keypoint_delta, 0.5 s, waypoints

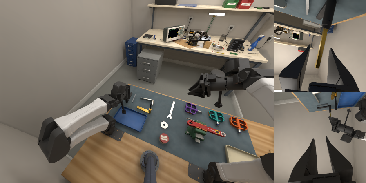R 295 383 354, -75 51 43, -43 12 -89, 26. L -87 541 477, 16 44 89, -99 3 16, 45. Camera 643, 0 73 68, 100 0 0

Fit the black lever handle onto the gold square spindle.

R500500500500500500500500500 L496429484495506496495509497
